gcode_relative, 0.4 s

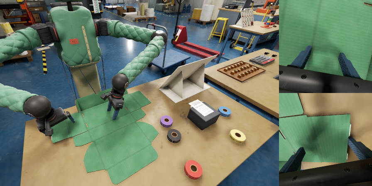R 799 -263 26, -24 13 -96, 12 -98 -16, 110. L 822 -1 17, 1 -34 -94, -100 -3 0, 70. Base. Camera 1384 -136 611, -68 39 -62, 49 87 1

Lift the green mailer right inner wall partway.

T1 G91 G1 X0.4 Y-6.1 Z23.3 A14.3 B1.3 C-0.2 S109.9
T2 G91 G1 X0.1 Y-0.3 Z-0.1 A0.0 B0.0 C0.0 S70.0
